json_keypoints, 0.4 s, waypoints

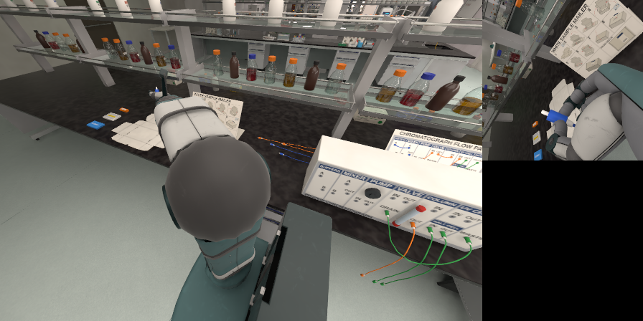R 504 -311 1334, 99 -10 6, -5 -82 -56, 0, tips 18 36 106, 18 57 108, 7 45 62. Base. Head -66 46. Camera -27 99 1590, 29 -64 -72, -91 -41 0
{"arm": {"points": [384.5, -298.2, 1327.2, 504.2, -302.2, 1339.7, 503.1, -319.0, 1328.3], "thumb": [17.6, 35.5, 105.7], "index": [18.5, 56.9, 107.8], "middle": [6.7, 44.7, 62.4]}, "base": [0.0, 0.0, 0.000], "head": [-1.149, 0.798]}

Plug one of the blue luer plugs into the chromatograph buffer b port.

{"arm": {"points": [385.7, -297.5, 1326.1, 505.4, -301.3, 1338.6, 504.4, -317.8, 1327.4], "thumb": [19.7, 42.5, 102.7], "index": [20.5, 48.9, 103.7], "middle": [6.7, 44.7, 62.3]}, "base": [-0.1, 0.0, 0.000], "head": [-1.147, 0.798]}
